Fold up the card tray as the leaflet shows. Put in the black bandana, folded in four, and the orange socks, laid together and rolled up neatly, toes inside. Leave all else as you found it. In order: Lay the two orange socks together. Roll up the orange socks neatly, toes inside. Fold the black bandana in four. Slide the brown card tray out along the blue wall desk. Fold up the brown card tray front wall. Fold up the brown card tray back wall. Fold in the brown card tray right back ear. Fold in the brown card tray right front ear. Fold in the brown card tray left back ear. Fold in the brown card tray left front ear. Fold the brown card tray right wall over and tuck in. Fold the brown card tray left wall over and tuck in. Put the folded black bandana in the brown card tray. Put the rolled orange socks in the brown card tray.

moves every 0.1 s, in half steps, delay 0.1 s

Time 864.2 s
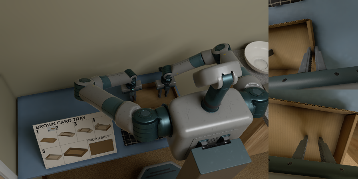C554 R561883513500600500597500525036e632767508 L511875499513599503404513476011e446772445

L503504499500500500490
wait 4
L503504499499500502500
L503504499499500504500
L503504499497500509500
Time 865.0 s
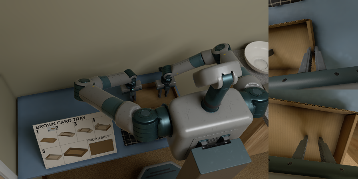C554 R561883513500600500597500525036e632767508 L511875499512599503404513476011e446772445

L503504499496500513500
L503506499494500517500
L503506499494500517500
L503506499494500517500
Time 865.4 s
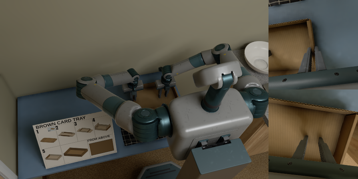C554 R561883513500600500597500525036e632767508 L511875499505600501403505475011e448771448

L503506499494500517500
L501506498496500518500
L500506500496500520500
L500506500496500518500
